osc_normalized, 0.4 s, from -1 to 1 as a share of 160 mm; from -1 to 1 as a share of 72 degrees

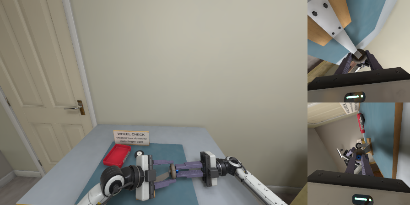R 455 -189 93, 11 99 0, -40 4 -92, 21. L 460 -158 91, 26 -86 -44, 77 -9 63, 58. Base. Camera 161 -18 536, 92 -19 -35, -20 -98 0

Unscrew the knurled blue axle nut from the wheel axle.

[0.002, 0.000, 0.000, -0.071, -0.635, 0.000, 0.84, 0.000, 0.000, 0.000, 0.000, 0.000, 0.000, 0.27, 0.000, 0.000, 0.000]
